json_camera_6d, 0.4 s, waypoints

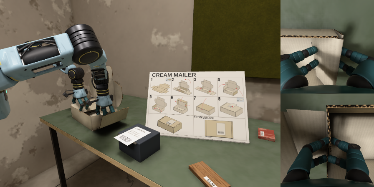R -179 135 842, 4 97 26, -69 -16 70, 0, tips 19 0 128, 19 13 128, -19 7 106, -19 -7 106. L -353 99 984, 5 97 25, -69 -15 71, 41, tips 19 28 112, 19 -29 113, -19 -29 113, -19 28 113. Base. Camera 374, -4 -97 -26
{"right": {"position": [-0.179, 0.135, 0.842], "rotation": [-0.721, 0.208, -0.661, -0.692, -0.159, 0.704], "gripper": 0.000, "thumb": [0.019, 0.000, 0.128], "index": [0.019, 0.013, 0.128], "middle": [-0.019, 0.007, 0.106], "ring": [-0.019, -0.007, 0.106]}, "left": {"position": [-0.353, 0.099, 0.984], "rotation": [-0.723, 0.211, -0.657, -0.689, -0.150, 0.709], "gripper": 0.041, "thumb": [0.019, 0.028, 0.112], "index": [0.019, -0.029, 0.113], "middle": [-0.019, -0.029, 0.113], "ring": [-0.019, 0.028, 0.113]}, "base": [0.000, 0.000, 0.000]}

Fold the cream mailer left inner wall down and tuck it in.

{"right": {"position": [-0.179, 0.136, 0.843], "rotation": [-0.722, 0.209, -0.659, -0.690, -0.159, 0.706], "gripper": 0.000, "thumb": [0.018, 0.017, 0.118], "index": [0.019, -0.006, 0.119], "middle": [-0.019, -0.002, 0.099], "ring": [-0.019, 0.002, 0.099]}, "left": {"position": [-0.353, 0.102, 0.986], "rotation": [-0.723, 0.209, -0.658, -0.689, -0.158, 0.707], "gripper": 0.038, "thumb": [0.019, 0.025, 0.109], "index": [0.019, -0.030, 0.113], "middle": [-0.019, -0.029, 0.112], "ring": [-0.019, 0.025, 0.110]}, "base": [0.000, 0.000, 0.000]}
